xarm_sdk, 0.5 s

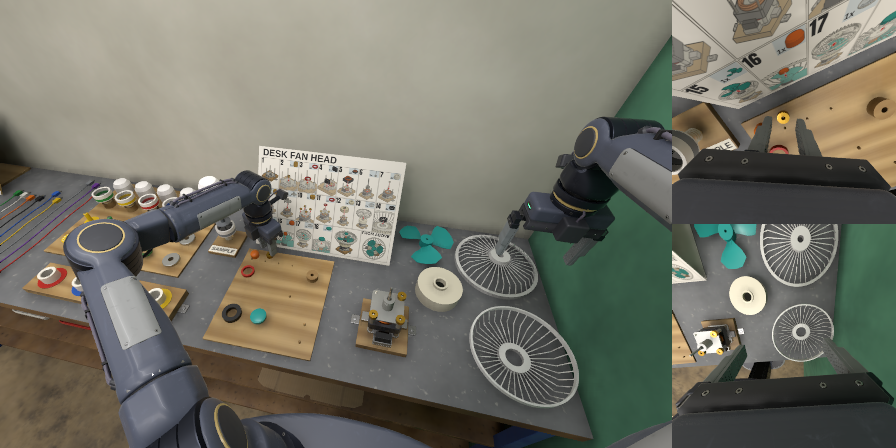R 465 -280 284, 0 0 -100, -1 -100 0, 110. L 559 319 49, 0 0 -100, -51 -86 0, 34. Base. Camera 53 16 711, 69 14 -71, 19 -98 0
right.set_servo_cartesian([465.0, -279.9, 283.9, 180.0, 0.0, -0.5])
right.set_gripper_position(850)
left.set_servo_cartesian([558.8, 319.2, 49.0, 180.0, -0.3, -30.6])
left.set_gripper_position(259)
base.move(0.0, 0.0, 0.0)

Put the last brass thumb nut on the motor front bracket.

right.set_servo_cartesian([465.1, -279.7, 283.9, 180.0, -0.1, -0.5])
left.set_servo_cartesian([558.5, 319.4, 24.0, 179.9, -0.3, -30.6])
